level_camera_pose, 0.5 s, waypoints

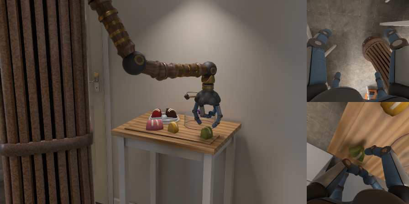R 278 580 1823, 0 100 0, 64 0 76, 0, tips 0 27 140, 42 0 179, 0 34 125, -42 0 179. L -675 401 2104, 0 100 0, 94 0 35, 195, tips 0 110 179, 110 0 179, 0 -110 179, -110 0 179. Camera 670, 0 25 97, 100 0 0
R569645706500600500564500576000t500500500i500500500m500500500r500500500 L331600776500600500594500535195t500500500i500500500m500500500r500500500

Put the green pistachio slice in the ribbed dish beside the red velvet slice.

R569653706500600499564500576000t500508484i500500501m500500507
